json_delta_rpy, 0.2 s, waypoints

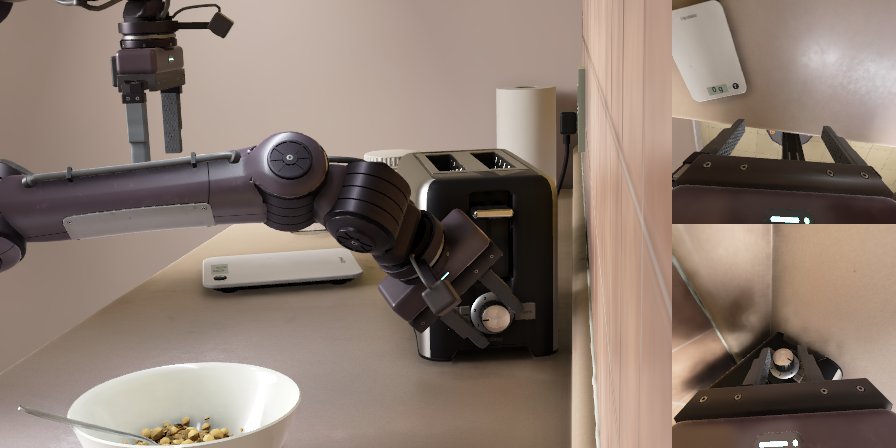R 827 -52 53, 53 53 -66, -72 -13 -68, 39. L 430 111 214, 0 0 -100, 0 -100 0, 110. Camera 840 -1077 359, -16 97 -19, 99 15 -4

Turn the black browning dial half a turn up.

{"right": {"position": {"x": -0.4, "y": -0.1, "z": -0.1}, "rotation": {"roll": 0.2, "pitch": -2.6, "yaw": 0.0}}, "left": {"position": {"x": -0.3, "y": 0.6, "z": 0.2}, "rotation": {"roll": 0.0, "pitch": -0.1, "yaw": 0.0}}}
